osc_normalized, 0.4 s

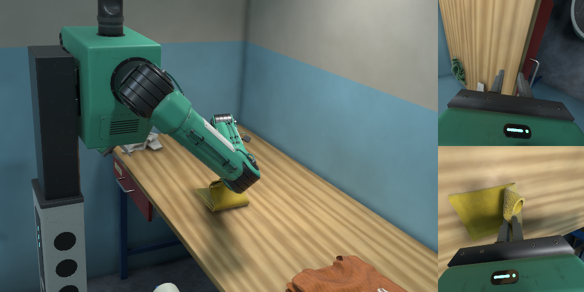R 488 25 896, 0 -32 -95, 1 -95 32, 7. L 218 406 869, 64 0 -77, -77 0 -64, 31. Base. Camera -349 -1418 1696, 45 81 -37, 89 -46 6

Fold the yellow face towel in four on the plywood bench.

[0.004, 0.172, -0.081, -0.149, 0.000, -0.001, 0.92, -0.001, -0.002, 0.001, 0.000, 0.000, 0.000, 0.44, 0.000, 0.000, 0.000]
